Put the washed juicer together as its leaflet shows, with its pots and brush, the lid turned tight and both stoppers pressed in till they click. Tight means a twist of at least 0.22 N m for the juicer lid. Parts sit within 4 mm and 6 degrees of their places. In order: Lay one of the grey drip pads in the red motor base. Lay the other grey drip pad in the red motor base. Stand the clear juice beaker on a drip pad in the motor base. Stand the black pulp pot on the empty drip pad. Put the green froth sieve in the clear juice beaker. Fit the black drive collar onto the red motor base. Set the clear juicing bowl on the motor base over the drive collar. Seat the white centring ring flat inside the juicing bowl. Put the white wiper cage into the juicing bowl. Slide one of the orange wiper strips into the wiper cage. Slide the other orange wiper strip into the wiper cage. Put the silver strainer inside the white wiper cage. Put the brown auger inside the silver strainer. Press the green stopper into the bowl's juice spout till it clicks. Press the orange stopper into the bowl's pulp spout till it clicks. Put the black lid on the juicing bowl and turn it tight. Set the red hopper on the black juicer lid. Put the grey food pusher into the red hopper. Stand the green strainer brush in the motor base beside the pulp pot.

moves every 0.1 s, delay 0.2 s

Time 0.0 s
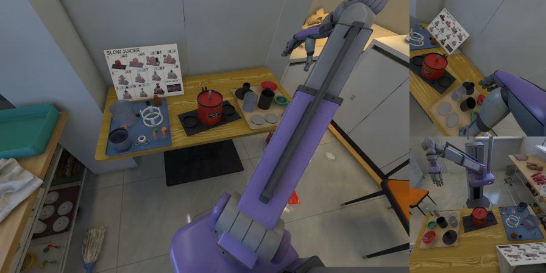C552 R587578400500600500456500590093t515490622i521603619m504605623r487605619l472601598e591541360 E474552

hold
E506500
E520501
E543503
E569505
E595507
E619508
E641510
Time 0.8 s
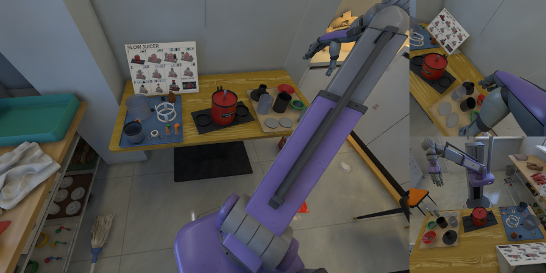C552 R603578391500600500465500594093t515490622i521603619m504605623r487605619l472601598e603541350 E484553

E658511
E671512
E681513
E686513
E685513
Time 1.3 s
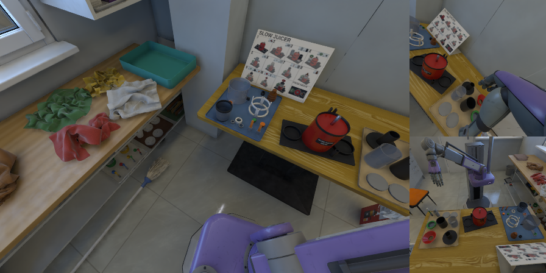C555 R678583299500600500529500596093t515490622i521603619m504605623r487605619l472601598e653547266 E529556

E679512
E670512
E655511
E636510
E614508
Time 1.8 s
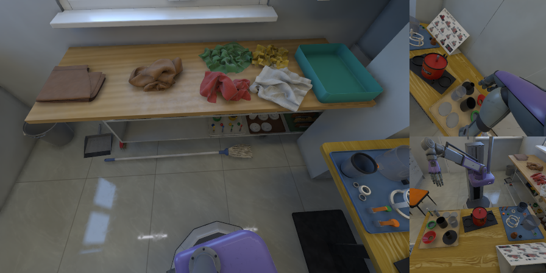C559 R657579121500600500596500529093t515490622i521603619m504605623r487605619l472601598e616542123 E583560

E589506
E562504
hold
hold
hold
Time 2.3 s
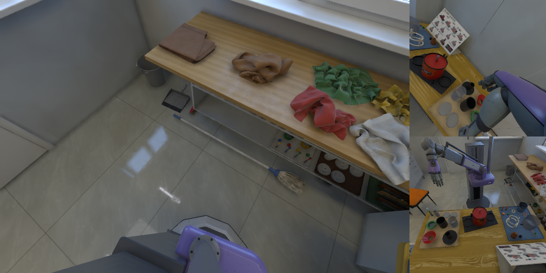C562 R561580052500600500594500465093t515490622i521603619m504605623r487605619l472601598e530544079 E613562

hold
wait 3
R500499500
R500496500e500496500
R500491501e500492500
R500485501e500486500
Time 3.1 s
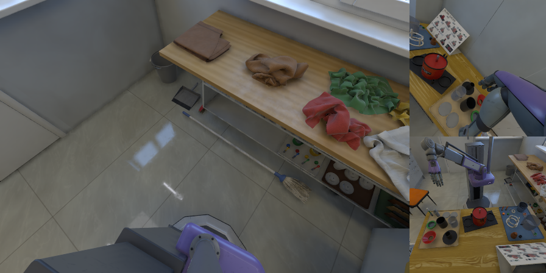C562 R546583043500600500592500460093t515490622i521603619m504605623r487605619l472601598e517546072 E615562

R500480501e500481500
R500475500e500475499
R500471500e500471499
R500470500e500470499
R500471501e500472500
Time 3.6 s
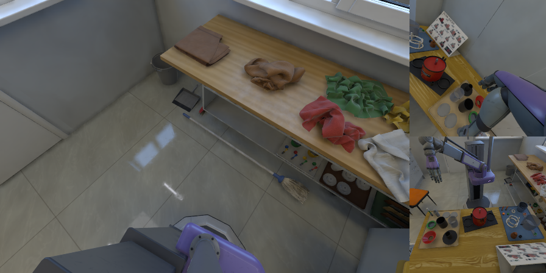C562 R541575046500600500591500458093t515490622i521603619m504605623r487605619l472601598e513539075 E615562

R500472501e500473500
R501473501e500474500
R501475500e500475500
R500475500e500476499
R500475500e500476499
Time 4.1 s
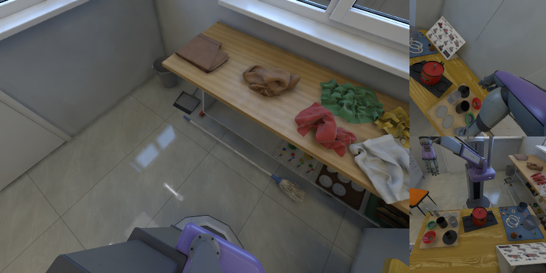C562 R543574046500600500591500458093t515490622i521603619m504605623r487605619l472601598e514538075 E615562

R500476501e500477500
R500479501e500479500
R500476501e500477500
R500475500e499476499
R500474500e500474499
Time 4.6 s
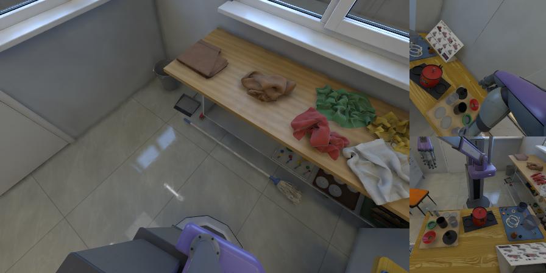C562 R543569045500600500590500457093t515490622i521603619m504605623r487605619l472601598e514533074 E615562

R500475500e500476499
R500476501e500476500
R500476501e500476500
R500476501e500476500
R500477500e500477500
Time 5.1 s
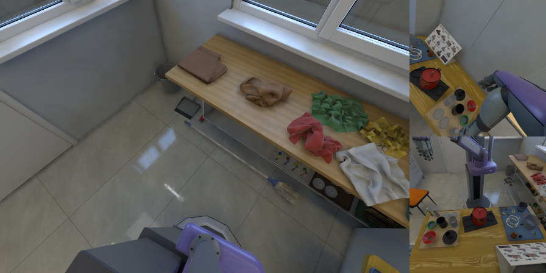C562 R544575046500600500591500458093t515490622i521603619m504605623r487605619l472601598e515538075 E615562

R501482500e500481500
R501487500
R500493501
R500497501
hold
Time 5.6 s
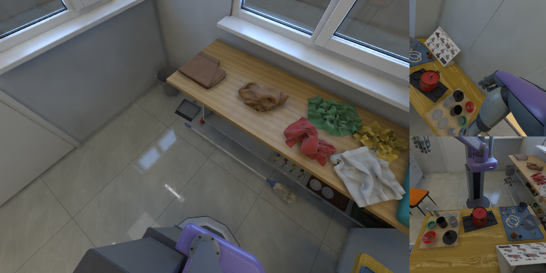C562 R548578047500600500591500458093t515490622i521603619m504605623r487605619l472601598e519541077 E615562

hold
hold
B501501497
B506507485
B513515468
B521522451
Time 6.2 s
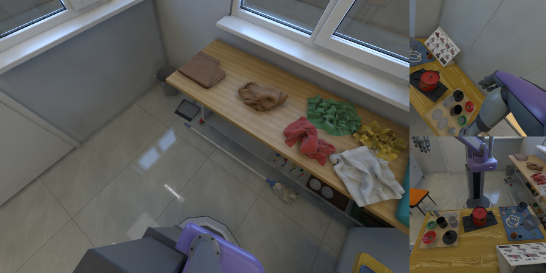C562 R541578044500600500590500456093t515490622i521603619m504605623r487605619l472601598e513541074 E615562

B525526441
B526528438
B523525443
B518519456
B511512473
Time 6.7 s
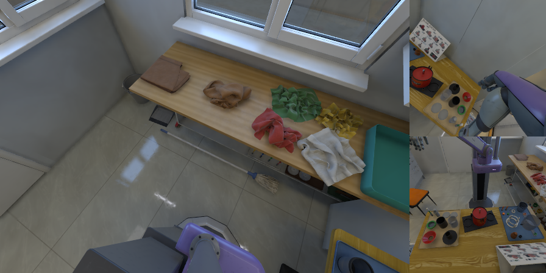C562 R542579048500600500589500454093t515490622i521603619m504605623r487605619l472601598e515542077 E615562

hold
hold
hold
hold
hold
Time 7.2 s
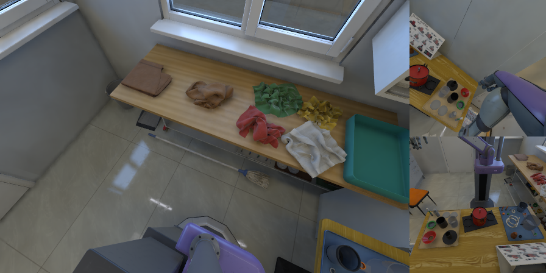C562 R541576046500600500591500458093t515490622i521603619m504605623r487605619l472601598e512540075 E615562

E496500
E481498
E459496
E432493
E405491
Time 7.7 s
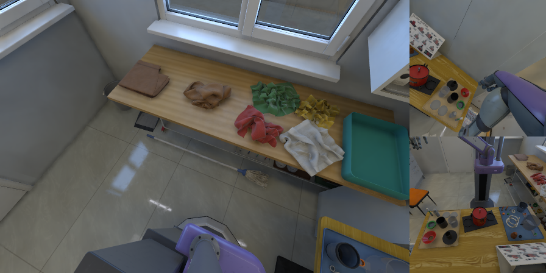C562 R544576047500600500591500459093t515490622i521603619m504605623r487605619l472601598e515540076 E611562

E380489
E358486
E341485
E328483
E319483
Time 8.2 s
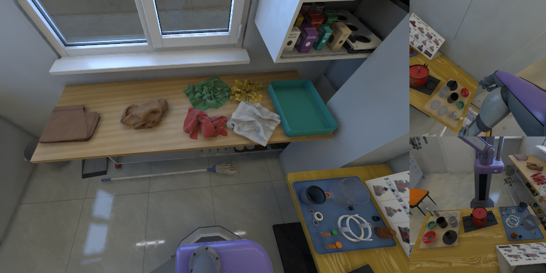C560 R627576086500600500600500507093t515490622i521603619m504605623r487605619l472601598e588540098 E576558

E315482
E317482
E324483
E336484
E353486
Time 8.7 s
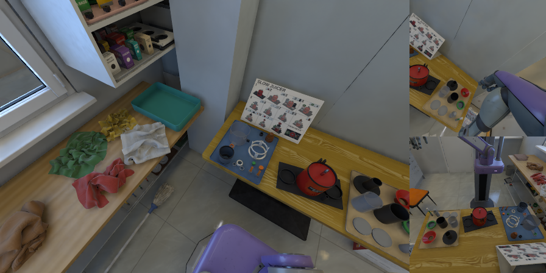C554 R693578249500600500554500584093t515490622i521603619m504605623r487605619l472601598e661542224 E522553

E374488
E398490
E425493
E454495
hold
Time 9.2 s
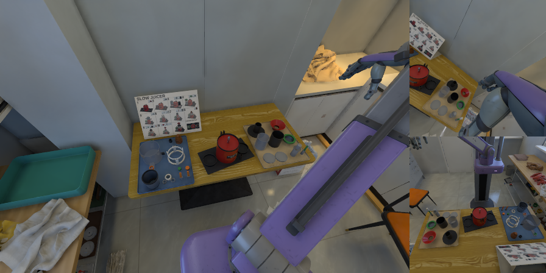C550 R627583378500600500481500598093t515490622i521603619m504605623r487605619l472601598e620547337 E484549

hold
hold
hold
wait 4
Ri501500500m501500500r500487503l500496502
Ri502500500r500461499l501477507
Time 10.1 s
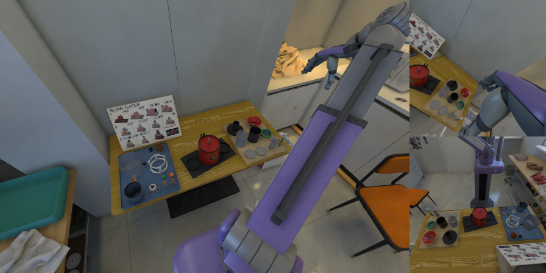C549 R602581396500600500465500594093t515490622i521603619m504605623r487605619l472601598e601545356 E480549

Ri502500500m502500500r502436478l506450499
Rr503444462l509442479
Rr503467462l508456468
Rr501489477l505480475
Rr501497491l502495490
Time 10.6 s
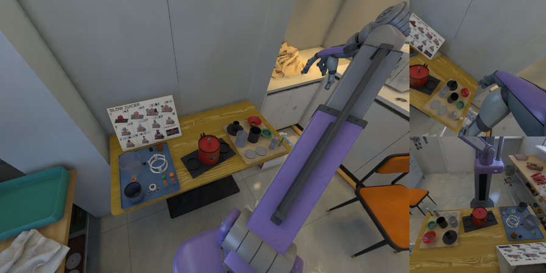C549 R602581396500600500465500594093t515490622i523603619m506605623r490535589l479539586e601545356 E480549

R499501500t500501500i500499500m500499500r501499496l502498494
R497516502500502500500t500503500i501500500
R493535505500503500500t500510502i500496502m500495501r500499497l502499496
R490551507500505500500t500501500i500501500m500499500r500500499
R489557508500506500500t500500499i500498501m500498500
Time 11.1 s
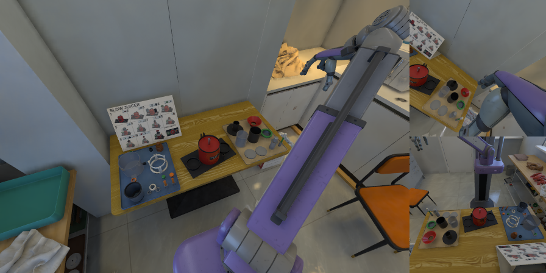C549 R601587397500600500467500595093t515494622i524602619m506603623r492532578l481532571e600550356 E480549

R488559508500506500500t500511501i500495502m500494501r500499498l501500498
R488560509500506500500t500499500i500499500m500501500r499500500l501500500
R488560509501506499500i500501500m500500499
R489560509501506499500t500494499i500502500m500502499r500500501
R488560508501506499500
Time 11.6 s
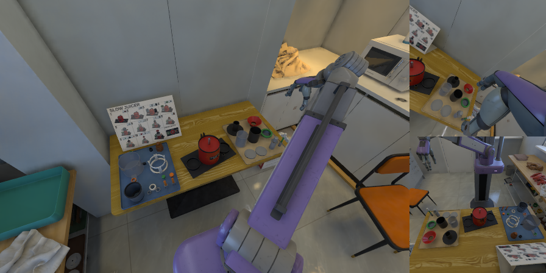C549 R595616402500600500477500597089t515496623i524600620m506601623r491531578l482532570e592575357 E480549

R489560509500506500500
R488560509500506500500
R489559509500506500500
R488559508501506499500
R489559508501506499500
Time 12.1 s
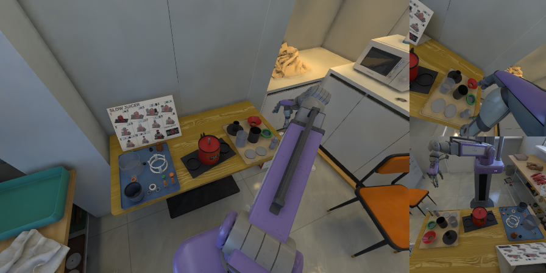C549 R590646406500600499487500599091t515494622i524600620m506601623r491531578l482532570e585600358 E480549

R488559509500506500500
R489560509500506500500
R489559509500506500500
R489559509501506499500
R489559509501506499500
